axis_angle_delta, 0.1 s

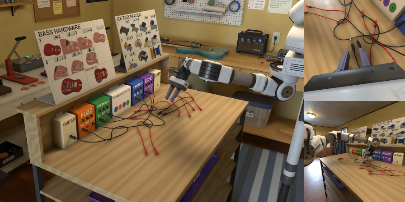R 784 54 940, 21 58 -79, 94 -34 0, 30. Base. Camera 113 1501 1600, 44 -81 -39, -87 -49 3

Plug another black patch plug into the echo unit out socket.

position: -0.3 0.9 -2.7; rotation: 0.00 0.00 1.00 4.0
base: 0.0 0.0 0.0
